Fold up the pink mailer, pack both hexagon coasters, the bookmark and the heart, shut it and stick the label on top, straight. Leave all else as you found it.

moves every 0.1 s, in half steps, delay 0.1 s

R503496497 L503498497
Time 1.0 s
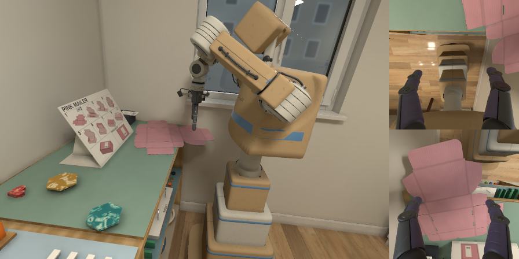C522 R506590537500600500498500400126t500426646i500574647e535491574 L507576462500600500503500600126t500575646i500426647e513491410

B502505498
B507516494
B513531490
B518543486
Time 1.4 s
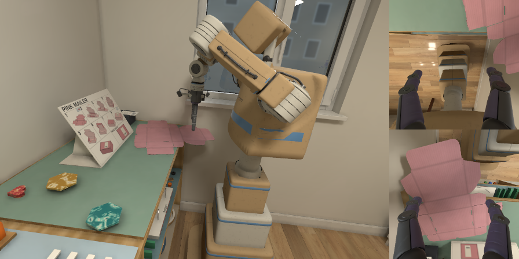C522 R506590536500600499497499400126t500426646i500574647e534491572 L507576461500600499503501600126t500575646i500426647e511491407

B521549484
B521546484
B517538487
R505500509 B510524492
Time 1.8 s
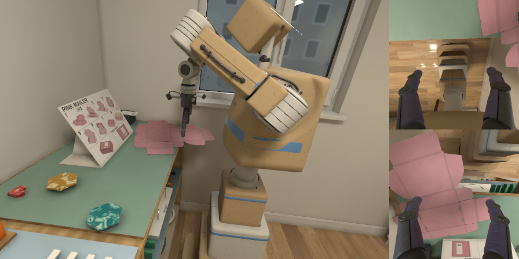C522 R499589518500600500492500400126t500426646i500574647e531491555 L497576443500600500508500600126t500575646i500426647e501491392

hold
hold
hold
R500498497
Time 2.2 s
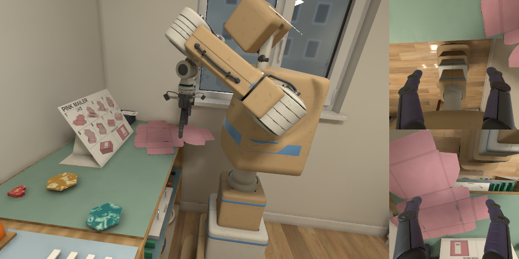C522 R499590516500600500491500400126t500426646i500574647e530491551 L496576441500600500509500600126t500575646i500426647e498491388

hold
hold
hold
hold
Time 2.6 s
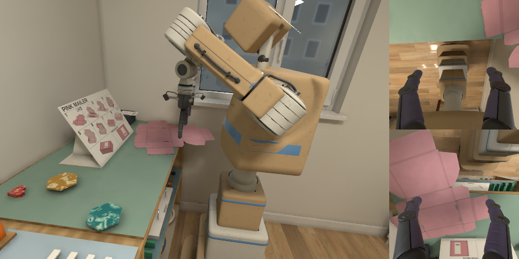C522 R498590515500600500491500400126t500426646i500574647e529491550 L495576440500600500509500600126t500575646i500426647e497491388

hold
hold
hold
R503506497e499496490 L503508497e497514503
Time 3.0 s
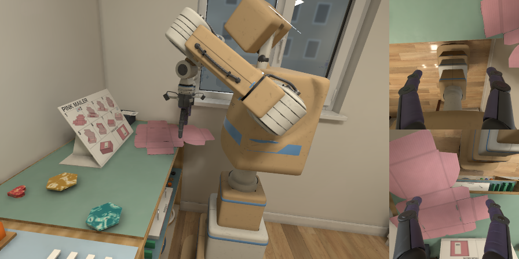C522 R499590516500600500491500400126t500426646i500574647e530491551 L495576441500600500509500600126t500575646i500426647e497491388

R503522497e499500482 L503524497e494534503
R501538499e498512477 L503538497e491552502
R501546499e495524480 L502546496e490560504
R501544499e495526483 L501546499e491556502
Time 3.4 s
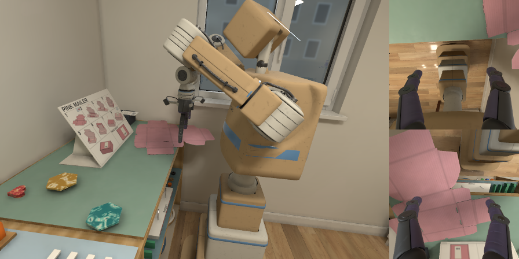C522 R499596516500600500491500400126t500426646i500574647e529491547 L495582441500600500509500600126t500575646i500426647e496497388

R503536497e501526486 L503538497e494550503
R503520497e505516487 L503520497e497536503
R503504497 Le499518501
hold
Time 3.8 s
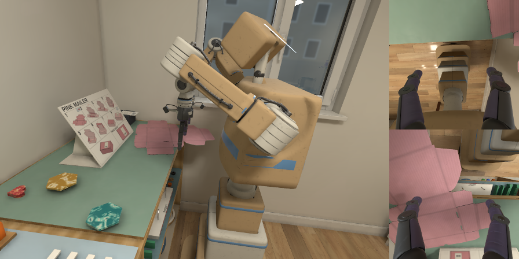C522 R499603516500600500491500400126t500426646i500574647e530496544 L495589441500600500509500600126t500575646i500426647e495507388

hold
hold
hold
R501496499 L503498497
R501494504
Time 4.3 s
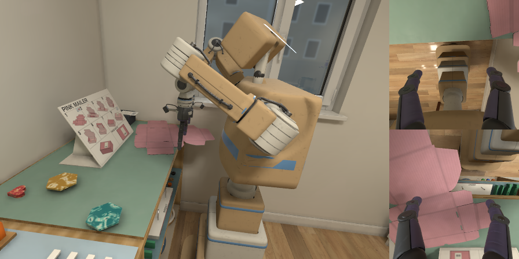C522 R499603516500600500491500400126t500426646i500574647e530496544 L495589441500600500509500600126t500575646i500426647e495507388

R499490514500502503500
R497484527501502504500
R497480535501502507500e532492514
R498476545501502507500e542492516
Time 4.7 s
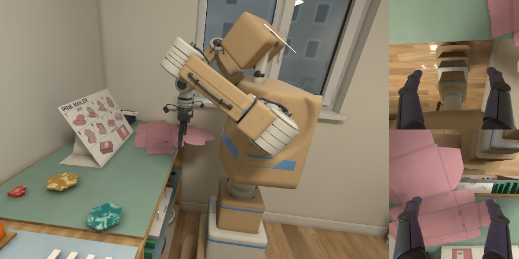C522 R498601519499600500491500400126t500426646i500574647e533496546 L495589440500600500509500600126t500575646i500426647e495507388

R500472551500504508500e550496522
R503470557497504508500e558502528
R509470560495502510500e567506531
R514474560494500511500e571514533
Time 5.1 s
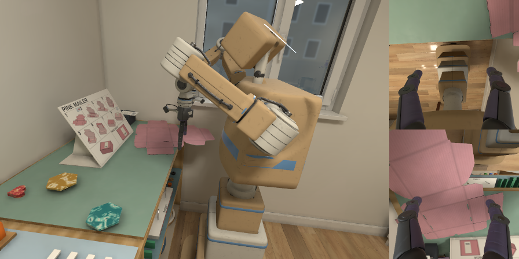C522 R497596529493600498488498401126t500426646i500574647e544495551 L495589440500600500509500600126t500575646i500426647e495507388

R517478555491500511500
R521484546488496511500
R522492536484492512500
R521500526481488515500
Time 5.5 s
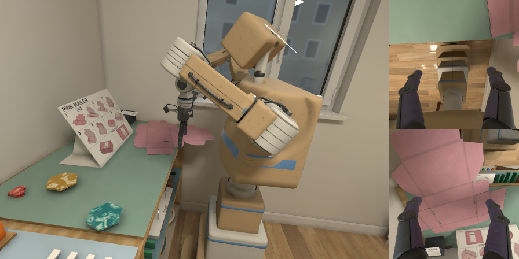C522 R500592541485598491490489401126t500426646i500574647e560499559 L495589441500600500509500600126t500575646i500426647e495507388

R518510511478484515500e558566534
R513516494477478516500e547578533
R505520476474470519500e532588533
R496522460474464521500e518588529
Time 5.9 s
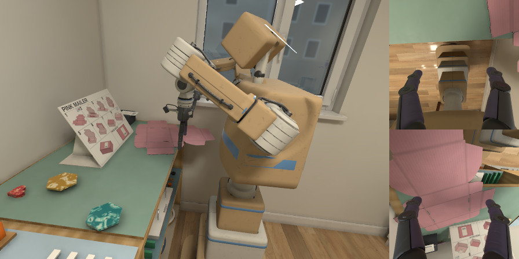C522 R503594544477593473503473404126t500426646i500574647e573513566 L495589441500600500509500600126t500575646i500426647e495507388

R490522447475458523500e499592525
R485518436476454524500e479588519
R478512425479448527500e467578517
R475506420482444527500e450566513
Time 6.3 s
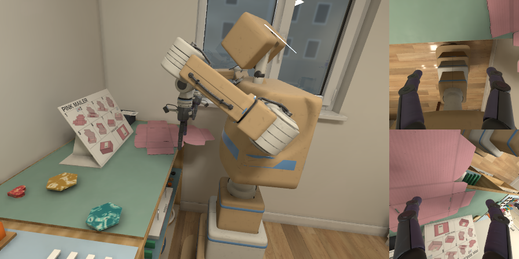C522 R501598533474582449535459416126t500426646i500574647e574531571 L495589441500600500509500600126t500575646i500426647e495507388

R474500418484442530500e439560507
R478494423489442529500e435552503
R479488427493442531500e429534497
R482484433497444530500e428512492
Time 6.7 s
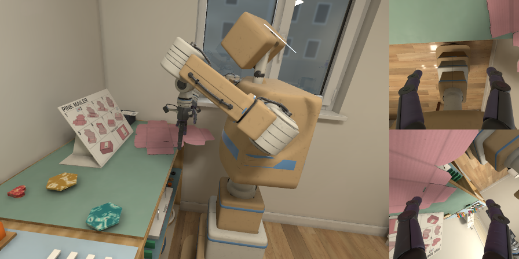C522 R496599519482572433569460439126t500426646i500574647e563543573 L495589440500600500509500600126t500575646i500426647e495507388

R486482443499446528500e428496492
R490482450503446527500e430486485
R491482460506450524500e431478484
R493482469506456522500e441470483
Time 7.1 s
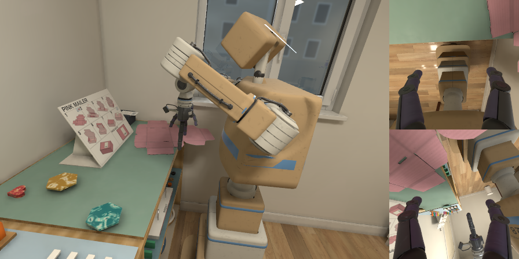C522 R493596505499568426595478478126t500426646i500574647e548544571 L495589440500600500509500600126t500575646i500426647e495507388

R495482477508462520500e453468484
R495482486509466519500e458468484
R496484490509470516500e464470487
R497486494508476512500e471472486
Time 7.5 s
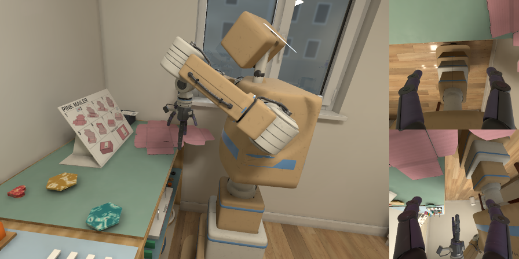C522 R492593500509572431600493505126t500426646i500574647e538537567 L495589441500600500509500600126t500575646i500426647e495507388

R497488497508482509500e477472486
R499490499507486507500
R500492497504490504500
R503494497
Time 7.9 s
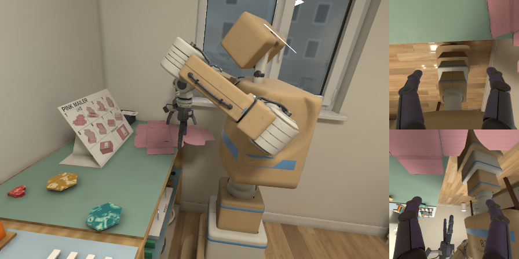C522 R491592500513576436598499519126t500426646i500574647e534532565 L495589441500600500509500600126t500575646i500426647e495507388

hold
hold
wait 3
R503496494
hold
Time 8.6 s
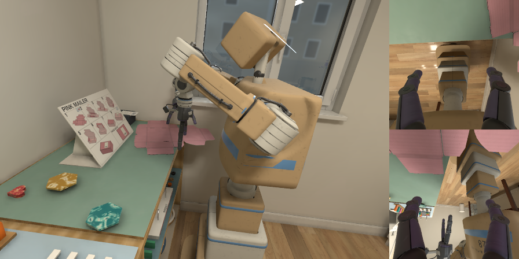C522 R491591500514576437598500521126t500426646i500574647e533532565 L495589441500600500509500600126t500575646i500426647e495507388

hold
R503496497
hold
Rt500502500i500498500
R481514506499500499500t500512500i500488500 L475500482503510500500e497492481
R450538519497498497500 L438504462507524502500e487488453
R427556526497498494500t500510499i500489499 L409506448511534503500e479492432
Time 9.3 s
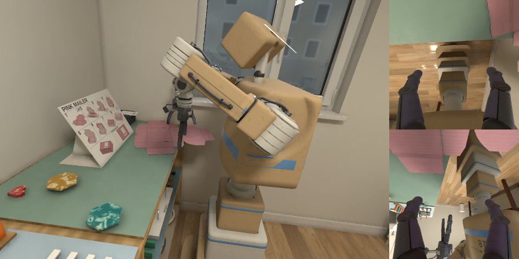C522 R490592500514576437598499521123t500430647i500570647e532532564 L494589440500600500511500599126t500575646i500426647e494507387

R421562529499498496500t500507499i500490499 L404506442513538505500e475502428
R424564529t500506500i500489500 L405506440514538506500
R428562531503500503500t500506500i500488500 L409506442515536508500
R429560532504502507500t500506500i500489500 L411508441517534509500
